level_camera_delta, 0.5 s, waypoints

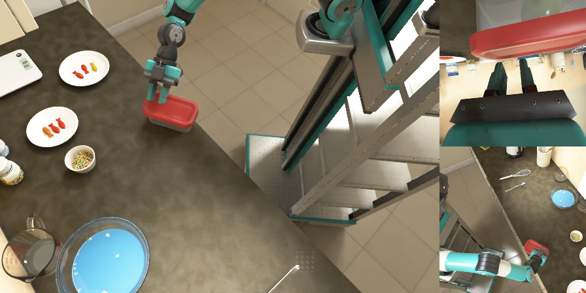R -136 686 539, -22 65 -73, 96 0 -29, 26. Camera 1696, 7 87 48, 100 -8 0

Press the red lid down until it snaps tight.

R465511511500500500500
